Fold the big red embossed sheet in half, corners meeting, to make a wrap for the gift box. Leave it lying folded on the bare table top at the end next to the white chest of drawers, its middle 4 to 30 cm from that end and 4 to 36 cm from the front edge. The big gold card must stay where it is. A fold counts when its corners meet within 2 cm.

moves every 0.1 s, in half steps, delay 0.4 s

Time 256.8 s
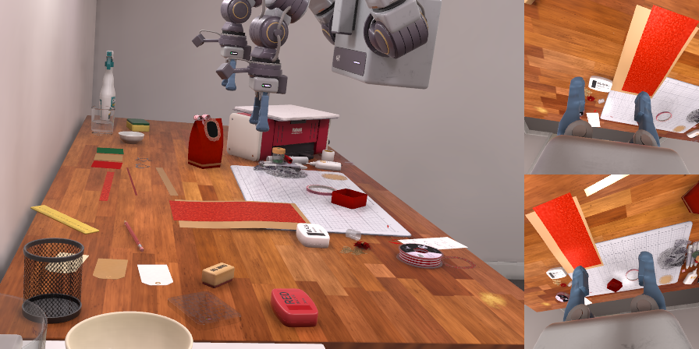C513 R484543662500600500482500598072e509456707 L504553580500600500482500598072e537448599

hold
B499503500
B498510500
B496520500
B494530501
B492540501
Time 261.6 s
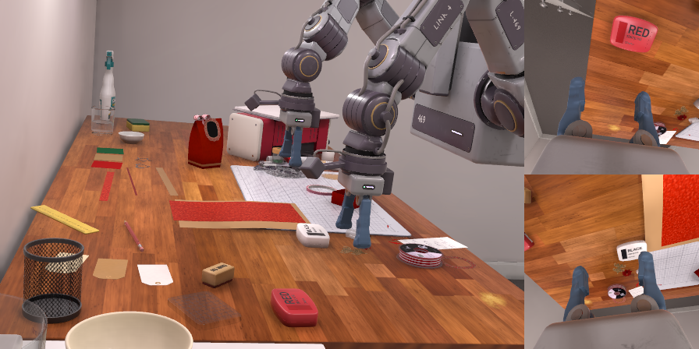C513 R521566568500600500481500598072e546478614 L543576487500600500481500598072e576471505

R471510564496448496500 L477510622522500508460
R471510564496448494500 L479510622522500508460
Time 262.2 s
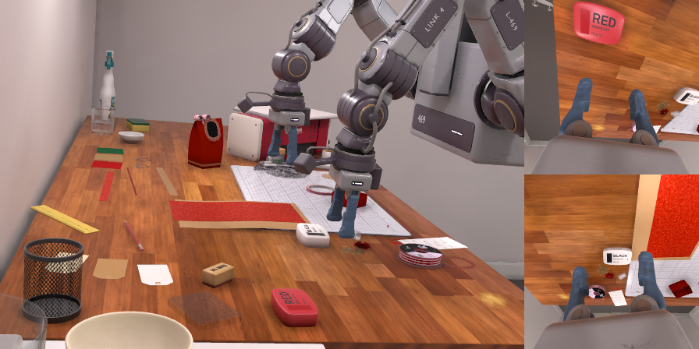C513 R517568578503600498453503588072e545477621 L539577507495599511481488598044e575470508

R471510564496448496500 L477508624522500510500
R471508564496448496500 L477508624522500510500
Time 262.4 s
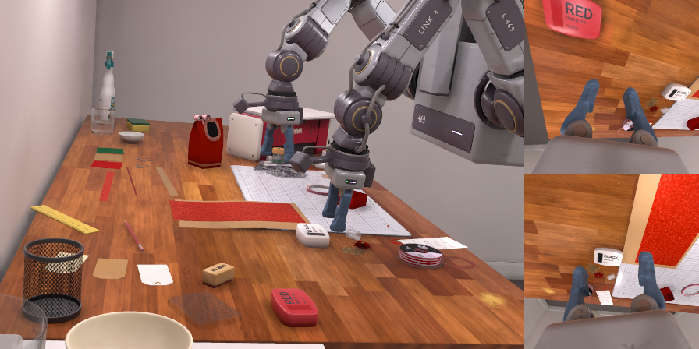C513 R515569584505600498441505580072e545477623 L538578516493598516481482597026e573471510

R471508566498448494500 L477508624522500508500
R471508566498448494500 L479508622522500508500
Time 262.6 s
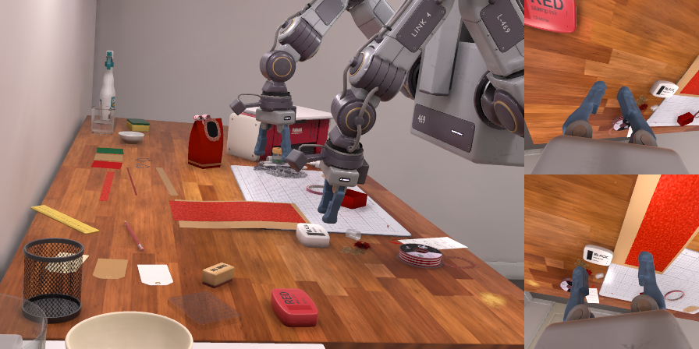C513 R512569589507600498430507571072e544477625 L536579526491597522482477596008e572472511

R471510566496446494500 L479508622522500508500
R471510566496446496500 L479508622522500510500
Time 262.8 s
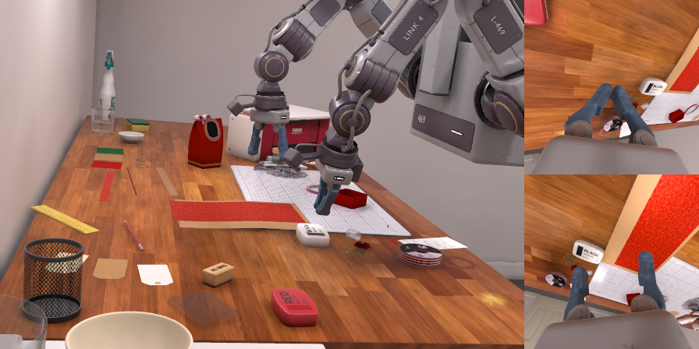C513 R510570594509600498421508560072e544477627 L534579535488596527482471594000e570473513

R471510566496448496500 L477506624522500510500
R471510566498448496500 L477506624522500510500
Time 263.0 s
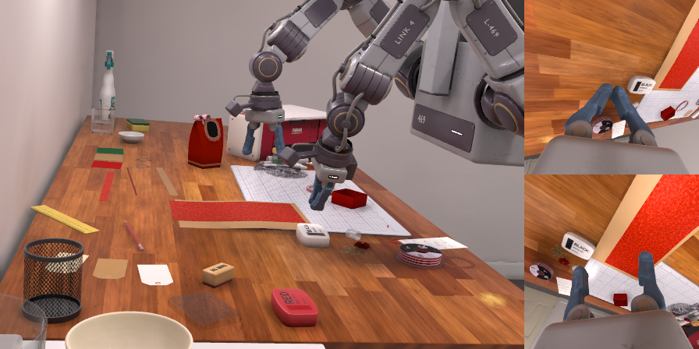C513 R508571599511599498413510548072e544478628 L533580545486594533483465592000e567475516

R471510564498448496500 L477506622522500510500
R471510566498448496500 L479508622522500510500
